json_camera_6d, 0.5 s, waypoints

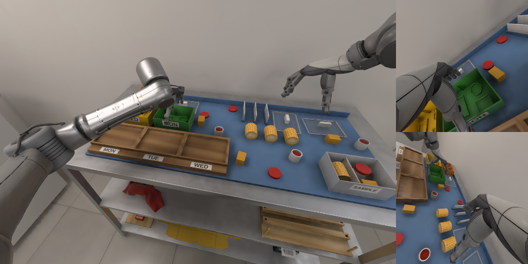R 324 -95 521, 0 74 67, -58 -55 61, 104, tips 9 -10 133, 25 112 135, 6 113 135, -11 113 131. L -96 -87 715, 0 74 68, -21 66 -72, 104, tips 8 21 127, 25 -124 128, 7 -124 129, -11 -125 124. Base. Head 0 42. Camera 494, 0 -74 -67
{"right": {"position": [0.324, -0.095, 0.521], "rotation": [-0.818, 0.388, -0.425, -0.575, -0.549, 0.607], "gripper": 0.104, "thumb": [0.009, -0.010, 0.133], "index": [0.025, 0.112, 0.135], "middle": [0.006, 0.113, 0.135], "ring": [-0.011, 0.113, 0.131]}, "left": {"position": [-0.096, -0.087, 0.715], "rotation": [0.978, 0.139, -0.153, -0.207, 0.661, -0.721], "gripper": 0.104, "thumb": [0.008, 0.021, 0.127], "index": [0.025, -0.124, 0.128], "middle": [0.007, -0.124, 0.129], "ring": [-0.011, -0.125, 0.124]}, "base": [0.000, 0.000, 0.000], "head": [-0.002, 0.732]}

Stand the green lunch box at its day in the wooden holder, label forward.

{"right": {"position": [0.325, -0.095, 0.521], "rotation": [-0.818, 0.389, -0.424, -0.575, -0.548, 0.607], "gripper": 0.104, "thumb": [0.009, -0.010, 0.133], "index": [0.025, 0.112, 0.135], "middle": [0.007, 0.113, 0.135], "ring": [-0.011, 0.113, 0.131]}, "left": {"position": [-0.095, -0.074, 0.727], "rotation": [0.979, 0.139, -0.150, -0.205, 0.658, -0.725], "gripper": 0.104, "thumb": [0.007, 0.021, 0.126], "index": [0.025, -0.124, 0.127], "middle": [0.007, -0.124, 0.128], "ring": [-0.011, -0.125, 0.124]}, "base": [0.000, 0.000, 0.001], "head": [-0.001, 0.732]}
